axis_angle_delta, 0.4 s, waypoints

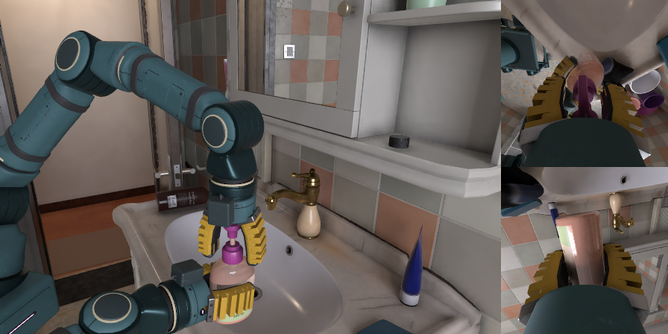R 606 131 130, 55 82 -15, -83 56 -1, 48. L 607 132 191, -1 -1 -100, 100 -3 -1, 52. Camera 756 -312 481, -25 92 -31, 96 26 0

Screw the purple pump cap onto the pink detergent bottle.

right position: 0.0 0.0 0.0; gripper: 3.8
left position: 0.0 0.0 1.4; rotation: -0.04 -0.03 -1.00 0.3; gripper: 5.0
